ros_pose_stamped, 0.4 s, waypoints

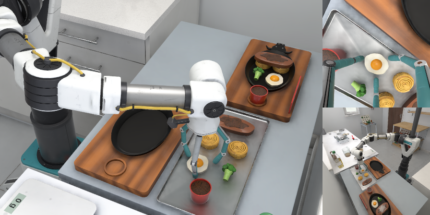R 677 -233 865, 0 1 -100, -3 100 1, 75, tips 0 -44 199, 38 21 199, -38 22 199. Base. Camera 857 -993 1763, -27 69 -67, 93 36 0
pose: {position: {x: 0.6771, y: -0.2335, z: 0.8652}, orientation: {x: -0.017, y: 1.000, z: 0.003, w: 0.002}}
gripper: {position: 0.0751}
thumb: {thumb_x: 0.0000, thumb_y: -0.0442, thumb_z: 0.1993}
index: {index_x: 0.0385, index_y: 0.0214, index_z: 0.1990}
middle: {middle_x: -0.0378, middle_y: 0.0217, middle_z: 0.1992}
base: {forward: 0.0000, left: 0.0000, turn_left: 0.000}

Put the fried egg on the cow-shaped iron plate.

pose: {position: {x: 0.6769, y: -0.2340, z: 0.8583}, orientation: {x: -0.017, y: 1.000, z: 0.002, w: 0.002}}
gripper: {position: 0.0535}
thumb: {thumb_x: 0.0000, thumb_y: -0.0325, thumb_z: 0.1992}
index: {index_x: 0.0284, index_y: 0.0165, index_z: 0.1990}
middle: {middle_x: -0.0277, middle_y: 0.0161, middle_z: 0.1992}
base: {forward: -0.0001, left: 0.0000, turn_left: 0.000}
